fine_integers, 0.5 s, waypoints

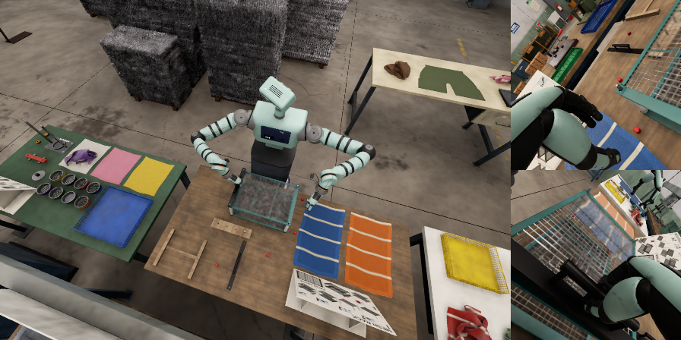R 443 -144 990, 0 0 -100, 17 99 0, 0, tips 12 38 103, 18 41 105, 5 39 104. L 473 293 1051, 0 0 -100, -96 28 0, 40, tips 13 -13 105, 18 -66 105, 4 -65 105. Base. Camera 993 102 2125, -52 -13 -85, -28 96 2
44290,-14401,99032,-2633,-31272,37,0,1206,3793,10311,1752,4069,10475,460,3873,10405,47317,29338,105092,18848,-25097,7,4005,1266,-1300,10466,1775,-6583,10545,390,-6547,10515,0,0,0

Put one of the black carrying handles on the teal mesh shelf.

44188,-14396,98720,-2634,-31273,37,0,1901,5794,9310,1544,2197,9476,426,3246,10027,47314,29318,105097,18843,-25091,-3,4049,1281,-1247,10484,1773,-6595,10544,388,-6536,10516,13,-3,-1
